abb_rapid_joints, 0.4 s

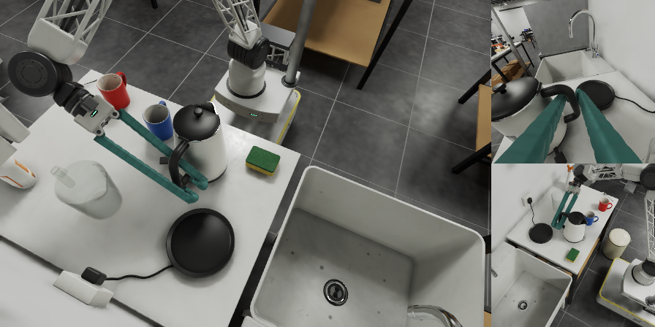R joints 12 23 99 56 80 76, 832 181 98, 3 83 -56, 95 -20 -25, 13. Torso joints 182. Camera 1060 398 768, -46 -16 -87, -42 91 5
MoveAbsJ [11.8,22.7,99.1,56.1,80.2,75.7], vmax, fine, tool0;
g_MoveTo 13.3;
Set_torso [182.1];

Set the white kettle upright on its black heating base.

MoveAbsJ [11.0,21.6,93.7,55.8,79.9,87.2], vmax, fine, tool0;
g_MoveTo 8.2;
